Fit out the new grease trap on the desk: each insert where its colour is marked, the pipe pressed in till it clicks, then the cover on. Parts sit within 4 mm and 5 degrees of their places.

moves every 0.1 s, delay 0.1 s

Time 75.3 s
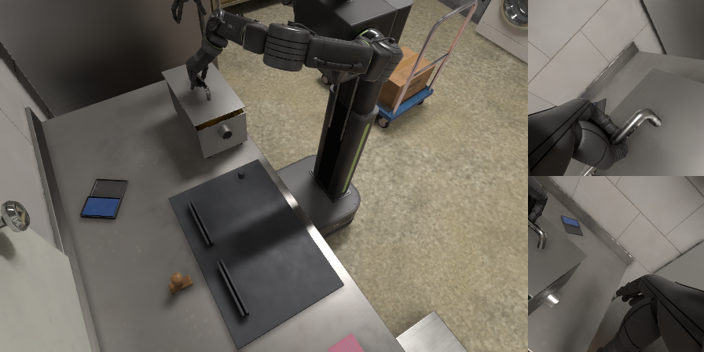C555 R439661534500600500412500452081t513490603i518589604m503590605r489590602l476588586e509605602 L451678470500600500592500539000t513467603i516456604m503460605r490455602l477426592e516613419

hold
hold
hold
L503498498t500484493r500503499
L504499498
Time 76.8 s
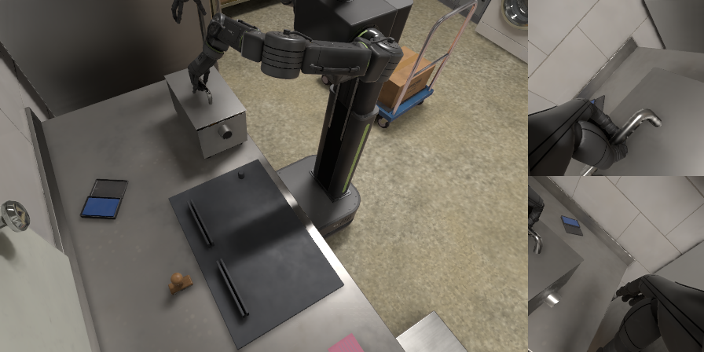C555 R439661534500600500412500452081t513490603i518589604m503590605r489590602l476588586e509605602 L452683470502600499592498540000t513467603i516456604m502459605r489455602l476426592e514619419

L502504500
L502502500
hold
hold
L502501499t500488495i500509496m501504497
Lt500496499i500503499m501502499r500501500e498507499
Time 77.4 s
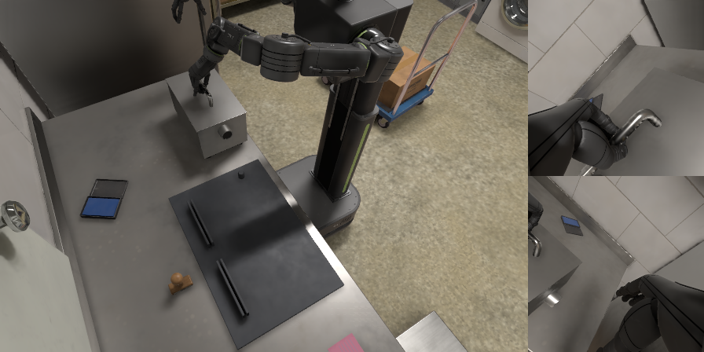C555 R439661534500600500412500452081t513490603i518589604m503590605r489590602l476588586e509605602 L452685470503600499592498540000t513467603i516456604m503460605r489455602l476426592e514620419

L502501499t500501500i500499500m500499500r500499500
Lt500502500i500498500m499498500r500498500l500499500
Lt500502500i500498500m499497500r500497500l500498499
Lt500503500i500497500m500497500r500496500l500497499
L502498500t500506500i500494500m499493500r500496500l500495498
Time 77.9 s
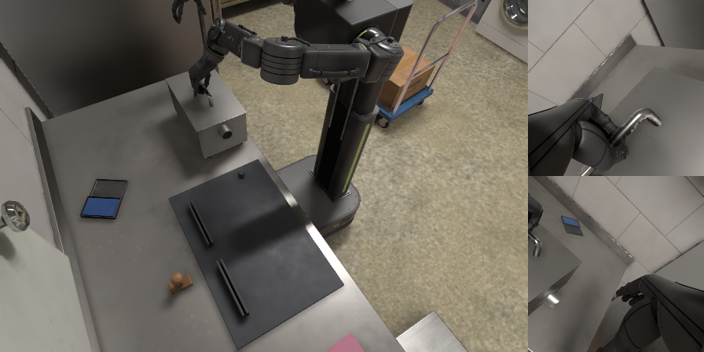C555 R439661534500600500412500452081t513490603i518589604m503590605r489590602l476588586e508605602 L452685470502600499592498540002t512469603i516453604m502457605r489453602l476424591e513621418

L502496500t500512501i501488501m500485501r499487501l500491496
L502487500500500501500t500517501i501484501m500482501r499483500l500492496e503489502
L502476499t500519501i501482501m501479501r499481500l501494497e507476504
L504460498500500502500t500513500m501486500r500488499e514458507
L509448495501500502500t500505500r501494500l501497499e521449505
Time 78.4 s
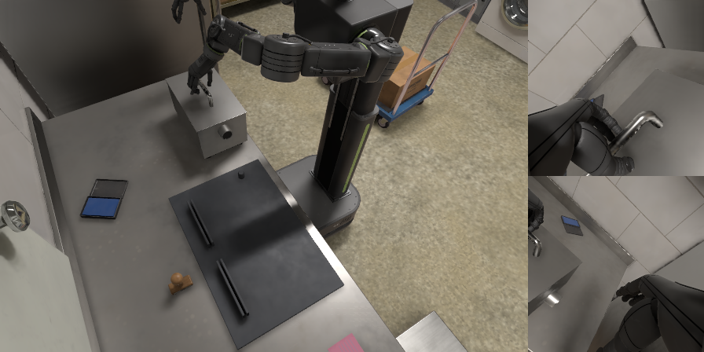C555 R439661534500600500412500452081t513490603i518589604m503590605r489590602l476588586e509605602 L452679470502600499592499540047t512491605i517432606m503432606r489431602l477416588e515615419

L517444490t500501500r501498500l500497498e529445500
L524448484e532453491
L525458483
L521470485l500500501
L514483491l500502501
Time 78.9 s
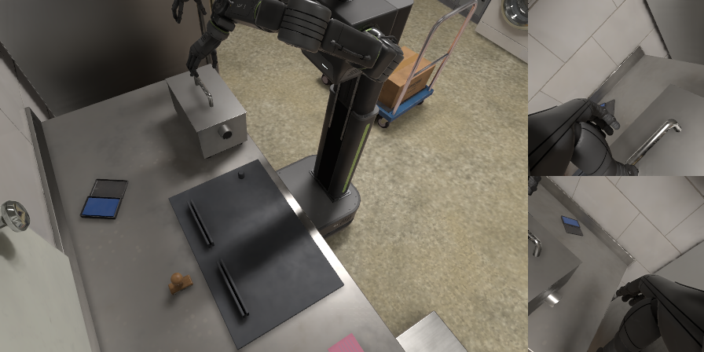C555 R439660534500600500412500452081t513490603i518589604m503590605r489590602l476588586e508605602 L459659465500600500592500540050t512492605i517430605m503430605r489429602l477412586e527597416

L507492496l500502501
Ll500501501
Ll499500500
L502499499l500501500
Ll500502501
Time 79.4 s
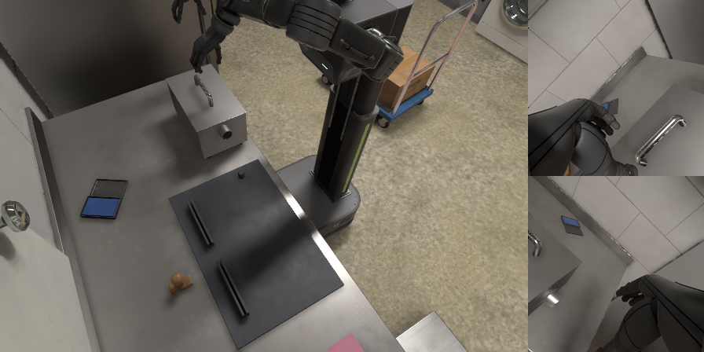C555 R439661534500600500412500452081t513490603i518589604m503590605r489590602l476588586e508605602 L461657464500600500592500540050t512492605i517430605m503430605r490429602l477417588e529596415

Ll500503502
Ll500504502
Ll500504502
Ll500503501
Ll500503501
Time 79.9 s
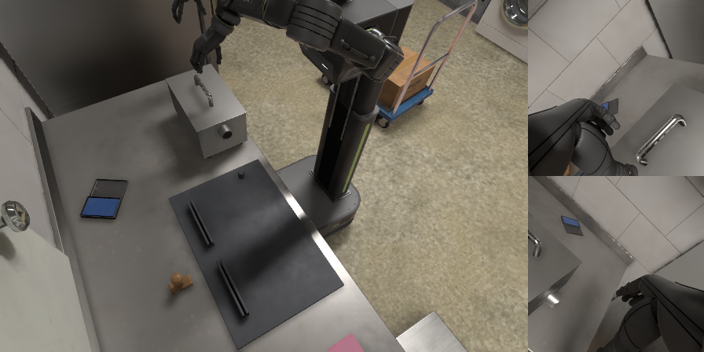C555 R439661534500600500412500452081t513490603i518589604m503590605r489590602l476588586e508605602 L461657464500600500592500540050t512492605i517430605m503430605r490429602l477423591e529596415

Ll500503501
Ll500503501
Ll500503500
hold
hold
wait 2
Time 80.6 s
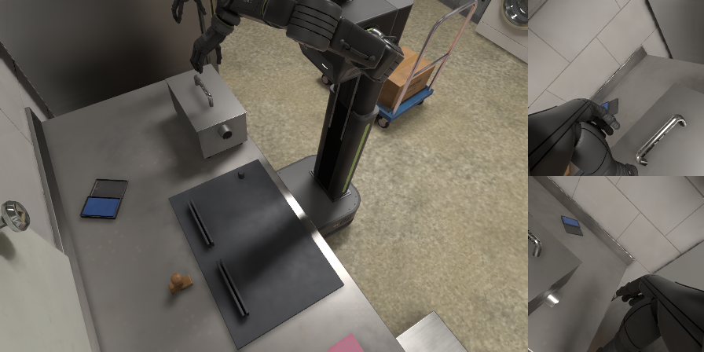C555 R439661534500600500412500452081t513490603i518589604m503590605r489590602l476588586e508605602 L461657464500600500592500540050t512492605i517430605m503430605r490429602l477427591e529596415

done
